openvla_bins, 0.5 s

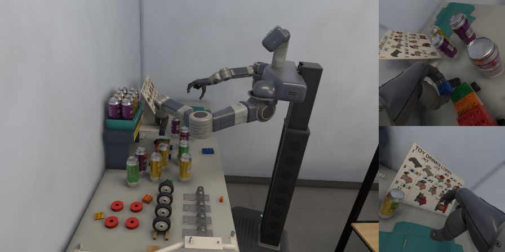R 35 -208 1735, -41 78 47, -87 -49 5, 73, tips 15 2 124, 24 91 125, 7 91 126, -10 41 66, -22 39 59. L -149 28 1458, -21 89 42, -7 41 -91, 25, tips 16 -26 124, 22 -67 125, 4 -66 125, -10 -43 56, -22 -42 51. Base. Camera 1568, 6 -91 -42

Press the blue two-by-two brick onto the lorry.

128 128 128 128 128 128 195 128 128 128 128 128 128 128 128 128 128 128 128 128 128 128 127 141 123 128 133 130 28 127 127 128 128 128 128 128 127 128 128 128 128 128 128 128 128 128 128
